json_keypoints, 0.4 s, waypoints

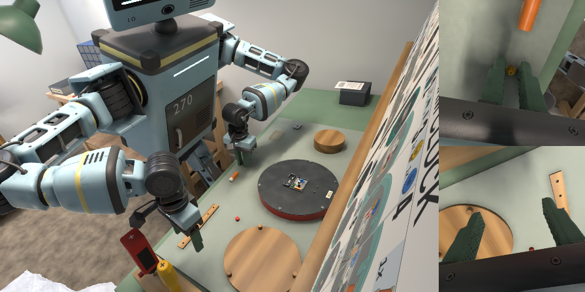R 356 -372 129, -1 0 -100, -99 15 1, 70. L 258 21 30, 0 -1 -100, -100 -4 0, 17. Base. Camera 722 -583 651, -56 60 -57, 80 58 -18
{"right": {"points": [356.6, -371.0, 248.9, 400.1, -378.5, 128.6, 311.3, -364.7, 129.2]}, "left": {"points": [257.7, 21.8, 150.2, 239.7, 20.0, 30.2, 276.4, 21.6, 30.3]}, "base": [0.0, 0.0, 0.000]}

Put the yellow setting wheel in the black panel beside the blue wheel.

{"right": {"points": [356.3, -370.0, 248.8, 400.1, -378.4, 128.7, 311.3, -364.7, 129.0]}, "left": {"points": [257.4, 21.2, 149.9, 243.4, 20.3, 29.8, 273.0, 21.9, 30.0]}, "base": [-0.8, 0.0, 0.000]}
